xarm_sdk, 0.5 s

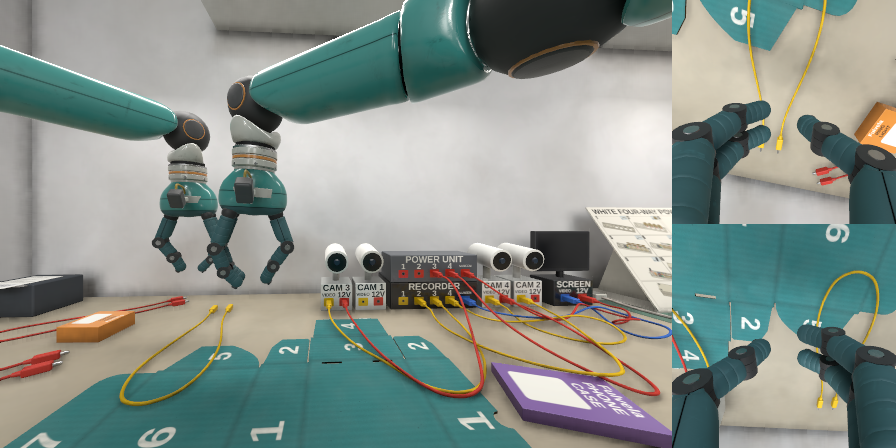R 504 171 992, 7 6 -100, -37 93 3, 22, tips 0 -20 146, 12 19 147, -12 19 147. L 577 326 992, 7 1 -100, -39 92 -2, 21, tips 0 20 145, 12 -19 146, -12 -18 146. Base. Head 7 0. Camera 195 11 1065, 99 12 0, 12 -99 0
right.set_servo_cartesian([504.2, 170.9, 992.3, 178.1, 4.8, -158.6])
right.set_gripper_position(146)
right.move_thumb(0.0, -19.9, 145.6)
right.move_index(11.5, 19.0, 146.8)
right.move_middle(-11.5, 18.8, 146.5)
left.set_servo_cartesian([577.0, 325.6, 992.2, -179.0, 3.9, -157.1])
left.set_gripper_position(144)
left.move_thumb(0.0, 19.7, 145.3)
left.move_index(11.5, -19.0, 146.5)
left.move_middle(-11.5, -18.5, 146.4)
base.move(0.0, 0.0, 0.0)
head.move(6.8, 0.1)

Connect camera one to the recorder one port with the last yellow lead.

right.set_servo_cartesian([504.2, 170.6, 992.2, 178.1, 4.9, -158.6])
right.move_thumb(0.0, -20.3, 145.9)
right.move_index(11.5, 19.1, 146.4)
right.move_middle(-11.5, 19.0, 146.5)
left.set_servo_cartesian([576.9, 325.1, 992.4, -179.0, 4.0, -157.1])
left.move_thumb(0.0, 19.5, 145.3)
left.move_index(11.5, -19.0, 146.2)
left.move_middle(-11.5, -18.9, 146.4)
base.move(12.6, 40.9, -2.1)
